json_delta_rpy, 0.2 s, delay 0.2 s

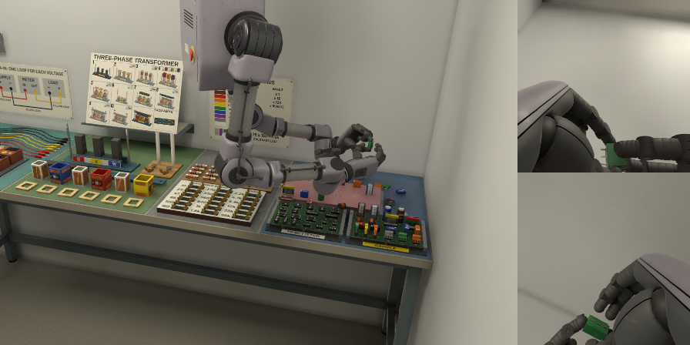R 488 -81 237, 56 79 24, 82 -57 -5, 30, tips 15 24 124, 22 69 125, 5 69 125, -11 40 66, -27 38 59. L 496 -63 245, 28 -96 -3, -24 -4 -97, 12, tips 14 -25 124, 21 -59 126, 5 -45 66, -12 -42 58, -28 -40 53. Base. Camera -361 -1407 844, 30 86 -42, 95 -32 3

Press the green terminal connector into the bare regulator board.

{"right": {"grip": 0.28, "thumb": {"thumb_x": -0.3, "thumb_y": 1.2, "thumb_z": -0.1}, "index": {"index_x": 0.1, "index_y": -3.0, "index_z": 0.1}, "middle": {"middle_x": 0.0, "middle_y": -2.6, "middle_z": 0.0}}, "left": {"grip": 0.00}}
